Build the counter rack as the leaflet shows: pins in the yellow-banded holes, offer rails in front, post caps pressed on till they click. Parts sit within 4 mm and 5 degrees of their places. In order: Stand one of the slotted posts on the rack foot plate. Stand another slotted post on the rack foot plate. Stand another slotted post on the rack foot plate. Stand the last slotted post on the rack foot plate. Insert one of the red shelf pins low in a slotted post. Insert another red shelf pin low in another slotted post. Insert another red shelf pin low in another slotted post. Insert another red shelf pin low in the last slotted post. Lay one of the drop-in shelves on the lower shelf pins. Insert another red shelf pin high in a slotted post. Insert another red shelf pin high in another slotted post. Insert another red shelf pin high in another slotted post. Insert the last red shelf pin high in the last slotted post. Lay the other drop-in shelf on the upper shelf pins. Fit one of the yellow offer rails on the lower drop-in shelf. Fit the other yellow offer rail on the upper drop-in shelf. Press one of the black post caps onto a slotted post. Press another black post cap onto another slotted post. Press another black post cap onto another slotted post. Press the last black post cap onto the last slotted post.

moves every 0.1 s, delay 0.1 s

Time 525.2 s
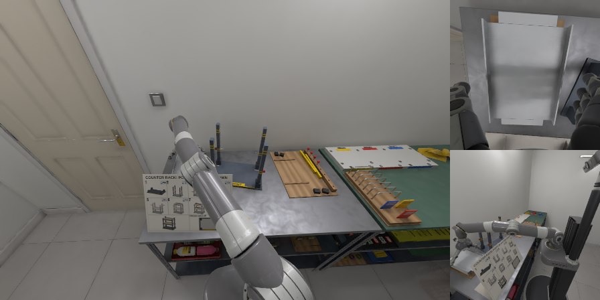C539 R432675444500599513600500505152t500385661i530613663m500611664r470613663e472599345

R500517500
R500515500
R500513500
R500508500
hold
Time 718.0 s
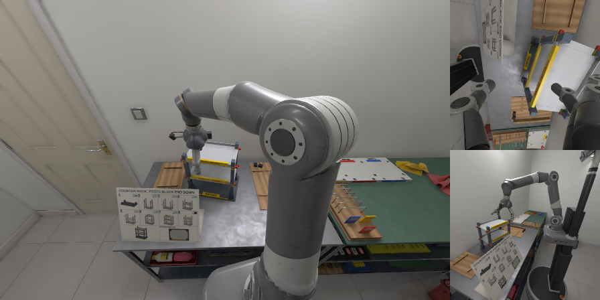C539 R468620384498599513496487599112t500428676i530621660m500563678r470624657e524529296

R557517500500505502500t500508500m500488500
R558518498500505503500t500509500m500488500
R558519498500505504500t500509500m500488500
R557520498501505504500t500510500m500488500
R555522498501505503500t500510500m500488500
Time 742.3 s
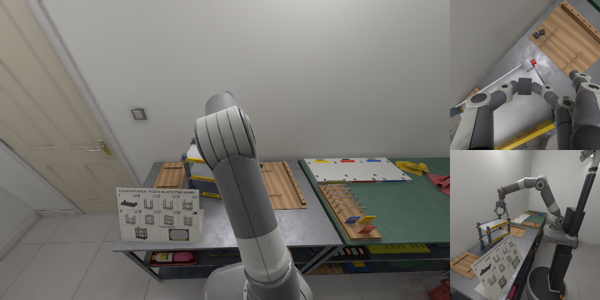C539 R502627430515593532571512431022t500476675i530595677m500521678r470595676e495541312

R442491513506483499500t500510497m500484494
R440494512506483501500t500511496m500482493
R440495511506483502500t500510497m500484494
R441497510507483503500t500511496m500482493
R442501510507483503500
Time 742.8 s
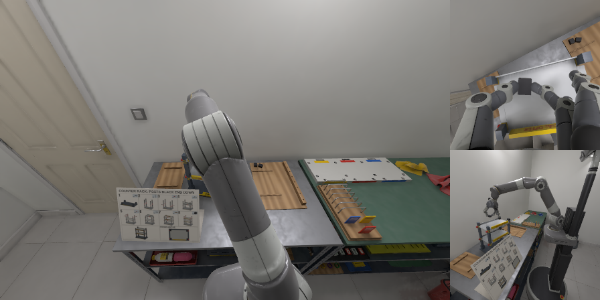C539 R469623438503589545589518459021t500476675i530595677m500521678r470595676e489544312

R446504509505484503500
R459508507504488503500
R475511505503493502500
R489507502502497501500
Rt500509497m500485494
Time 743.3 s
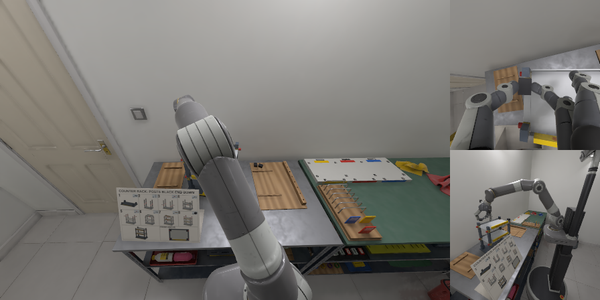C539 R446627441490586551595523481021t500476675i530595677m500521678r470595676e485548315

Rt500505499i500499500m500491497r500499500
R502500500500500501500t500504499m500493498
Rr500501500
R501501502i500501499
R502503508
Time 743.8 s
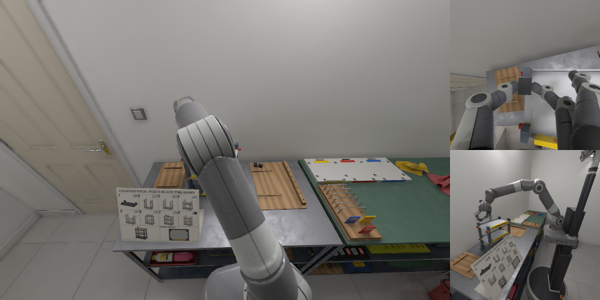C539 R446627442489585551595524481022t500476676i530594677m500521678r470595676e485548315

R504507514501500500500
R505509517
R505508516501500499500
R502508509
R500508503
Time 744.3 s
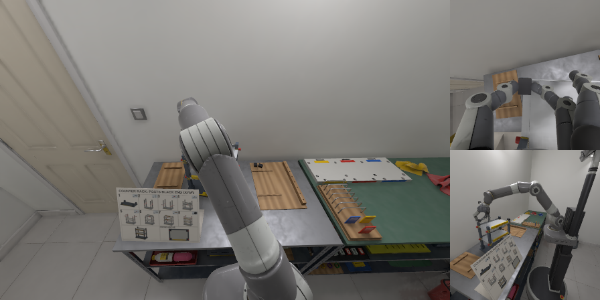C539 R448631449490585552595523481022t500476676i530595676m500521678r470595676e484552320

R500507500
R501505500
R499503501
R497501504
R496500505
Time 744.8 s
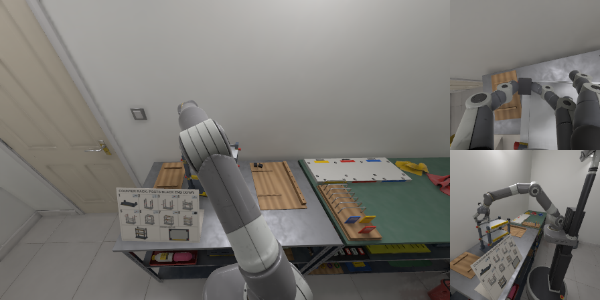C539 R448634450489585552595523481022t500476676i530595676m500521678r470595676e484553322

R496500506
R497500505496499497500
R497500504493499493500
R496501504491499491500m500491497
R496502504489499491500t500506498m500489496
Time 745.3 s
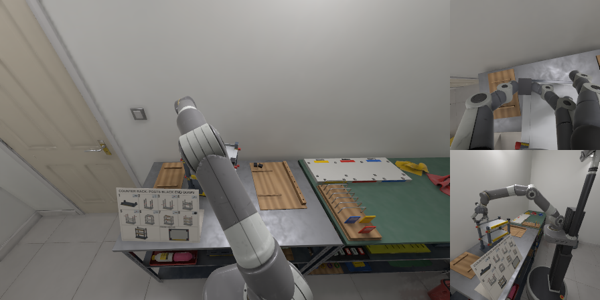C539 R446634452495589546597515481022t500476676i530595676m500521678r470595676e481559327

R498502503489499491500t500508497m500487495
R499503502491499492500t500509497m500485495
R500504499494500495500t500511496m500483494r500499500
R502504496497500498500m500482493
R502504497m500483494
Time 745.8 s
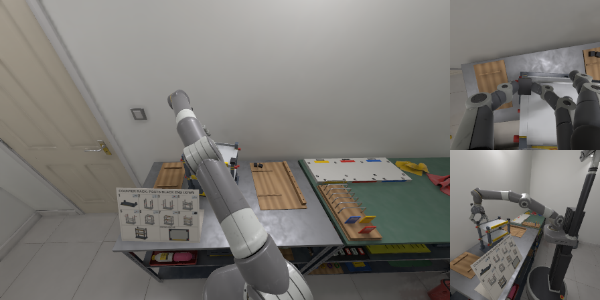C539 R445636452507595531598499481021t500476675i530595676m500521677r470595676e479578339

R500505498t500507498i500499501m500489496
R498504500t500504499m500492498
Rt500505499m500490497
R500503500t500507498m500488496
Rt500509497i500501500m500486495
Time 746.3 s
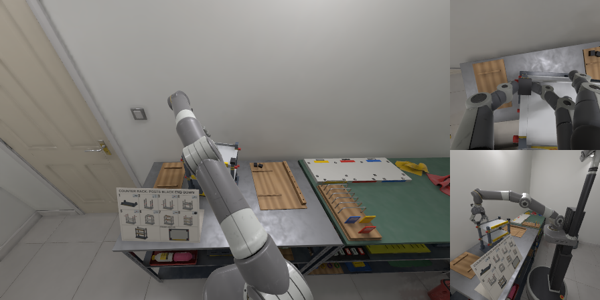C539 R445636452507595531598499481022t500476676i530594677m500521678r470594676e478577339

Rt500510496m500484494
R500500500t500511496m500483494
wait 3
Rt500508498m500487496
Rt500503499m500496499
Rt500499500m500501500
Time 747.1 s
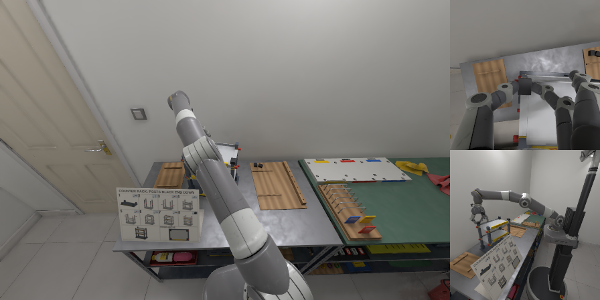C539 R445636452507595531598499481023t500476675i530595676m500522678r470594676e478577339

Rt500498500m500502500
Rt500497500m500503500
Rt500496500m500504500
Rt500495500i500514492m500505500r500514493
Ri500520488r500517491
Rt500497500i500521487m500503500r500517490
Ri500515489r500516489
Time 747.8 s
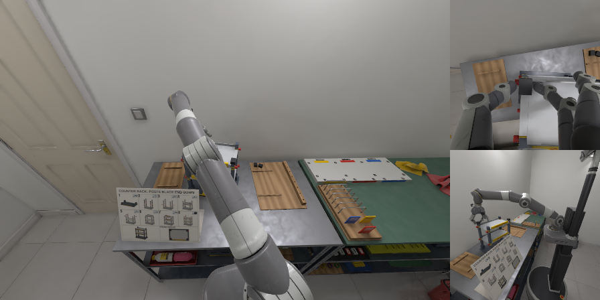C539 R445636452507595531598499481034t500470676i530606671m500528678r470605671e478577339

Ri500511492r500513490
Ri500507494r500510492
R500499500r500506495
R500494500i500502498
R500489500
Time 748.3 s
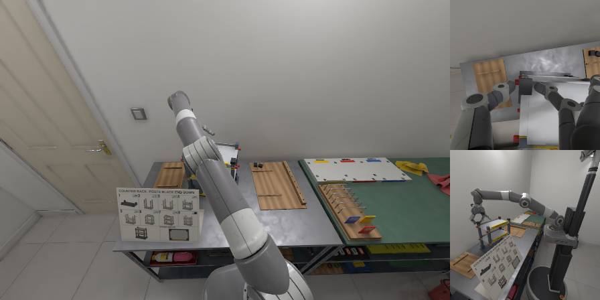C539 R445636452507595531598499481037t500469676i530623658m500529678r470623658e478577339

R500487500
R500488500
R500492500
hold
hold
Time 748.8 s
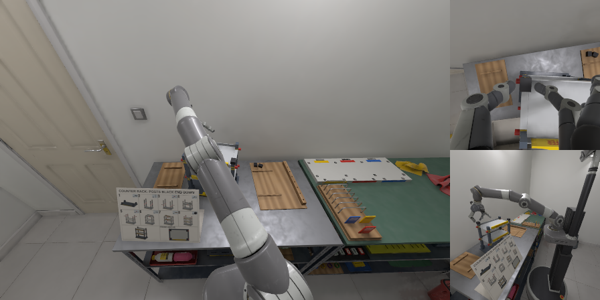C539 R445630452507595531598499481037t500469676i530624657m500529678r470625657e479578340

R510495505501498500500m500499500
R521492511501496501500m500499500
R536498517501494503500m500500501
R547509523502493503500m500501500
R552517524502492504500
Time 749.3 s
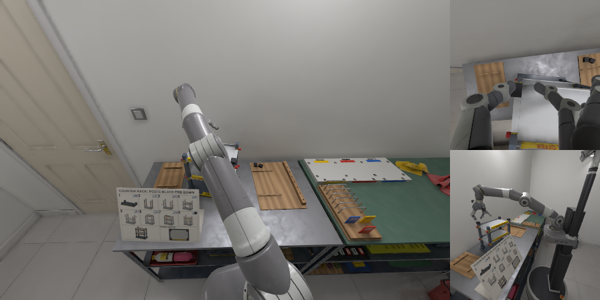C539 R454629456503595533599501486037t500469676i530624657m500529678r470625657e484575341

R553521521502492505500
R554525517502493505500
R554528512501494506500
R554530509500495507500m500499500
R554531507499496507500
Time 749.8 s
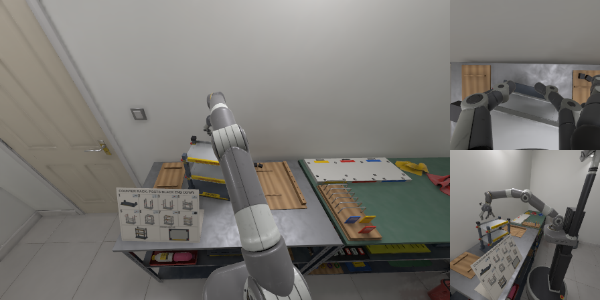C539 R482641466491593535600510500038t500469676i530624657m500530678r470624657e501569345

R553532505499498506500
R552532504501499504500
R553531503503500502500
R554529503504501500500
R553530504505503498500
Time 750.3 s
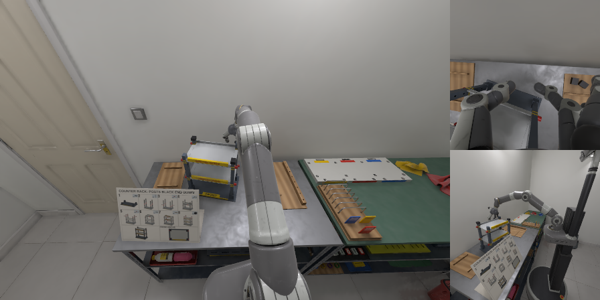C539 R512659469481592535598518505037t500469676i530624657m500529678r470624657e519571350

R550532504507505495500
R545537505508507493500
R539543506507507491500
R533549508507507490500
R527553509507508489500
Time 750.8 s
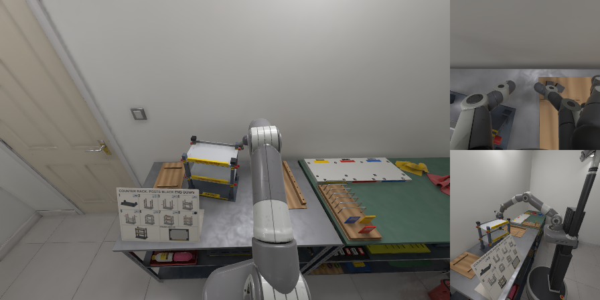C539 R538678472493588546600509498037t500469676i530624657m500529678r470625657e527575353

R521554509506507489500
R516551511505506490500
R511540511504505493500
R505527509503503496500
R501513505
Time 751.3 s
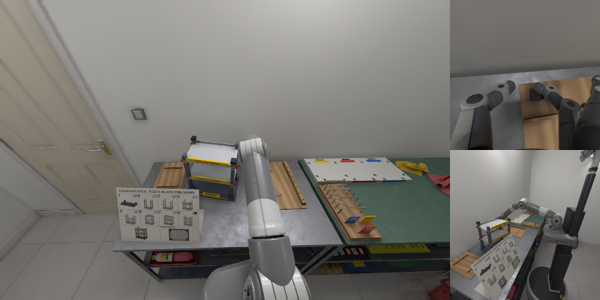C539 R550705477513584553599493487037t500469676i530624657m500529678r470624657e521594360

hold
hold
hold
hold
hold
R501508503
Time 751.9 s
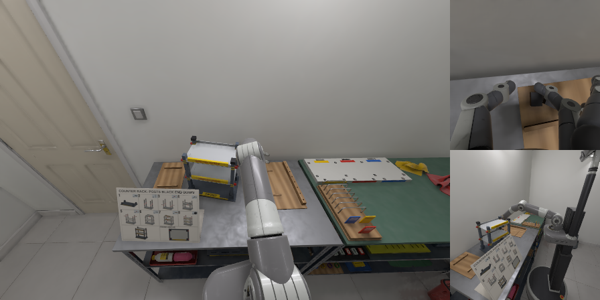C539 R551709479515583554599491486037t500469676i530624657m500529678r470624657e520597361

R502516506
R502519504
R500516501501500500500
R499510495
R499504491
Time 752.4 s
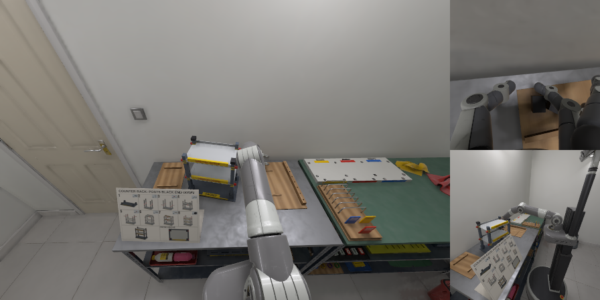C539 R551716480515583554599491486037t500469676i530624657m500529678r470624657e521604363

R499501488
R499501486
R499500486
R499499487
R499497491
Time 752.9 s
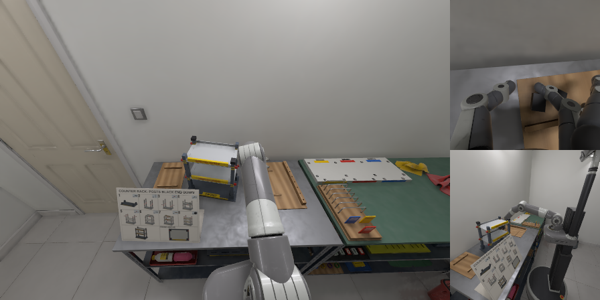C539 R551717474515582555599491485037t500469676i530624657m500529678r470624657e521598361

R500493497
R501484499499501500500
R504478499499503501500
R511483498497508503500
R517493498496512504500
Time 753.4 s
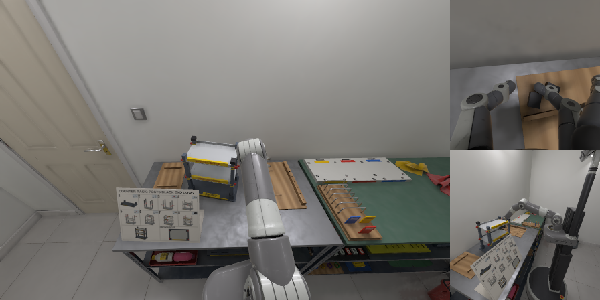C539 R551711472516582554598492484037t500469676i530624657m500529678r470625657e520592360

R519497499496513504500
R519497498496514504500
R519496496496514504500
R518497497496513504500
R517498498496511504500
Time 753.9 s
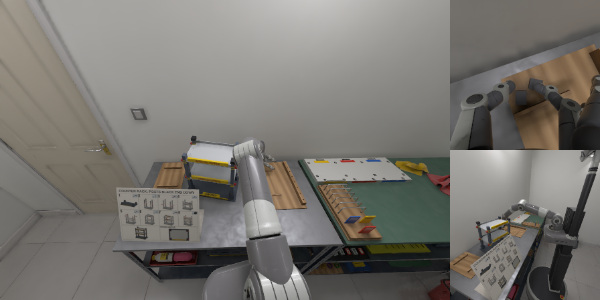C539 R561708470521588543592498460037t500469676i530624657m500529678r470625657e517596361

R514498499497509503500
R508499499498505501500
hold
R500499500500500500500
hold
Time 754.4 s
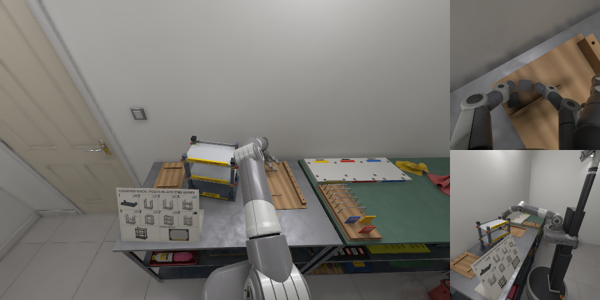C539 R567707469522591536585500448037t500469676i530624657m500529678r470624657e519600362

hold
hold
R500508500t500498500m500503500
R501516499
R501518499500501500500
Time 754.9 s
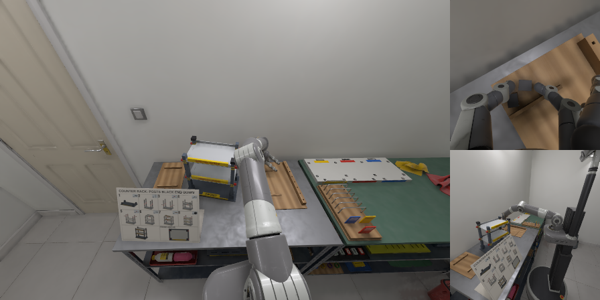C539 R567708469522591536585500448037t500468676i530624657m500529678r470625657e519601362

R501515500
R500512500500500500500t500499500
R500511500
R500506500
hold
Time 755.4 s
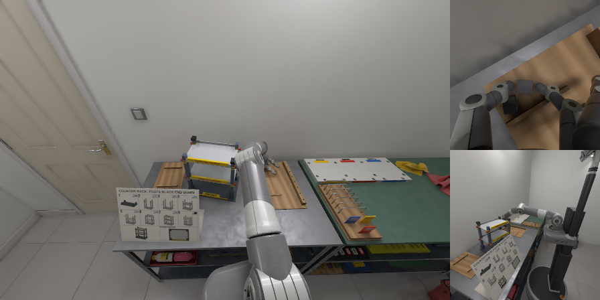C539 R568716469522591536585500447042t500467676i530624657m500532678r470624657e520607363

hold
R500501500t500503500m500496500
Rt500504500m500495500
hold
Rt500504500m500495500
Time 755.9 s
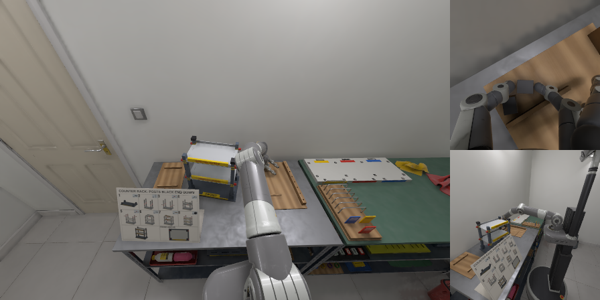C539 R567717469522591536585500447036t500468676i530624657m500528678r470625657e520607363

Rt500504500m500495500
Rt500504500
Rt500501500m500499500
Rt500504499i500498502m500494498r500498502
Rt500508497i500494505m500486495r500493506
Rt500512496i500493506m500481493r500493506
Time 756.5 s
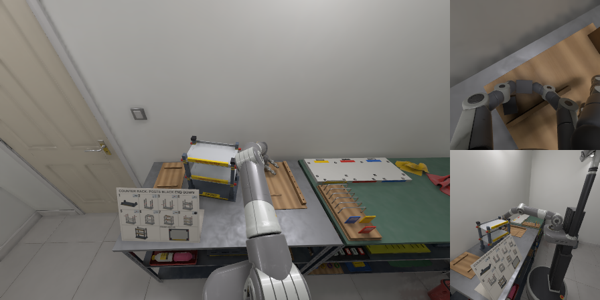C539 R567717469522591536585500448030t500471676i530624658m500524678r470624658e520607363

Rt500512496i500492506m500483494r500492506
Rt500512497i500492506m500483494r500492506
Ri500492506r500492506
Ri500492505r500492505
Ri500492505r500492505
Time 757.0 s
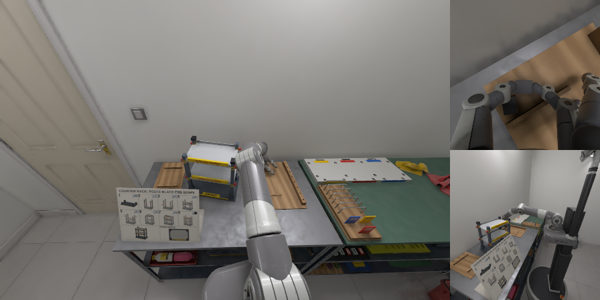C539 R567717469522591536585500447027t500472675i530612667m500522677r470612667e520607363

Ri500492505r500492505
R500500500i500492505r500492505
R500494500i500492504r500492505
R499488501
R499490501t500510497i500495502m500485495r500495503
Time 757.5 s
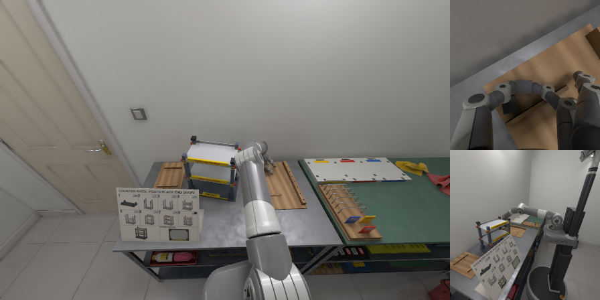C539 R568715468523591536585500447027t500472675i530599674m500523677r470602673e520606363

Rt500506498i500495502m500491497
Rt500505499i500497502m500493498
hold
R499497500r500500499
R495486500500498500500r500501499
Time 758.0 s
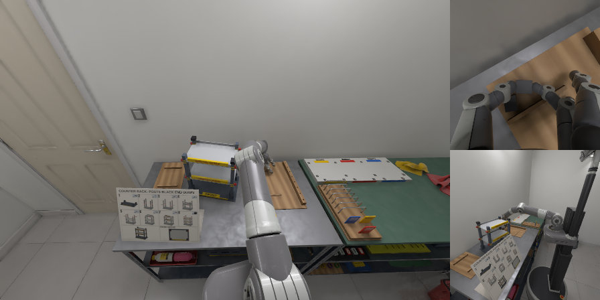C539 R567713469522591536585500447029t500471676i530595677m500523678r470599675e520605363

R489474500499494500500i500500499r500500499
R478462500497489500500m500491497r500497501
R468455500496484500500
R460453500496481499500t500507498i500501500m500490497
R457454500495480499500t500508497m500488496r500498501
